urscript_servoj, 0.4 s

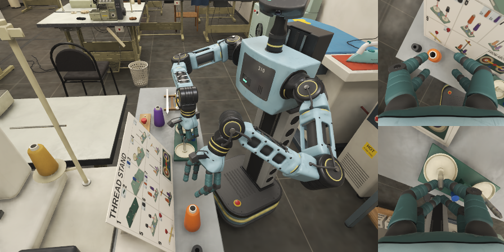R joints 78 14 -83 92 78 -95 160, 438 13 95, 0 0 -100, 11 -99 0, 6, tips 17 -11 130, 19 11 130, -19 4 130, -19 -6 130. L joints 47 53 -31 112 53 -98 133, 542 301 191, 47 6 -88, 13 -99 0, 46, tips 19 31 131, 19 -31 131, -19 -31 131, -19 31 131. Torso joints 623. Base. Camera 725 631 754, -32 -68 -66, -91 42 1
servoj([1.3598, 0.2498, -1.4402, 1.6035, 1.3697, -1.6512, 2.7940]) # right
rq_move(242) # right
set_thumb([0.017, -0.011, 0.130]) # right
set_index([0.019, 0.011, 0.130]) # right
set_middle([-0.019, 0.004, 0.130]) # right
set_ring([-0.019, -0.006, 0.130]) # right
servoj([0.8254, 0.9320, -0.5440, 1.9578, 0.9166, -1.7167, 2.3151]) # left
rq_move(150) # left
set_thumb([0.019, 0.031, 0.131]) # left
set_index([0.019, -0.031, 0.131]) # left
set_middle([-0.019, -0.031, 0.131]) # left
set_ring([-0.019, 0.031, 0.131]) # left
set_torso([0.623])
set_base([0.000, 0.000, 0.0000])

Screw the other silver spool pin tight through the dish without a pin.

servoj([1.3456, 0.2348, -1.4239, 1.5961, 1.3551, -1.6670, 3.0138]) # right
rq_move(255) # right
set_thumb([0.018, 0.013, 0.116]) # right
set_index([0.019, -0.027, 0.102]) # right
set_middle([-0.019, -0.032, 0.100]) # right
set_ring([-0.019, 0.030, 0.101]) # right
servoj([0.8245, 0.9332, -0.5431, 1.9598, 0.9172, -1.7167, 2.3159]) # left
set_base([0.000, 0.000, 0.0001])
